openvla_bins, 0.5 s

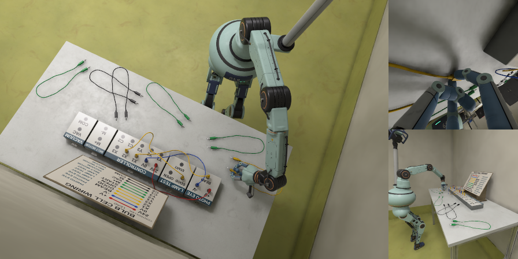R 197 206 1563, -57 -4 82, -65 -59 -48, 18, tips 0 27 99, 12 4 143, -10 3 143. Base. Camera 1531, 11 -30 -95

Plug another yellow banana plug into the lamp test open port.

132 119 99 128 128 128 4 128 128 128 128 128 128 128 128 128 128 128 128
